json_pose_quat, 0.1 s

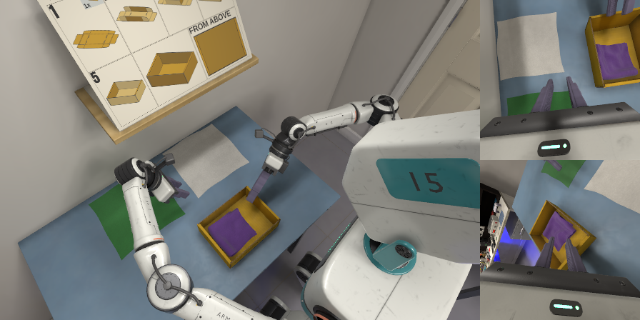R 425 -13 108, -3 70 -72, 35 -66 -66, 29. L 612 132 101, -5 -43 -90, -99 11 0, 35. Base. Camera 183 332 969, 36 -41 -84, -73 -69 2
{"right": {"position": [0.425, -0.013, 0.108], "rotation": [0.373, -0.911, -0.169, -0.053], "gripper": 0.029}, "left": {"position": [0.612, 0.132, 0.101], "rotation": [0.164, 0.651, -0.726, 0.146], "gripper": 0.035}, "base": [0.000, 0.000, 0.000]}

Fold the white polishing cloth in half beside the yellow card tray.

{"right": {"position": [0.439, -0.023, 0.112], "rotation": [0.356, -0.905, -0.226, -0.063]}, "left": {"position": [0.613, 0.132, 0.101]}}
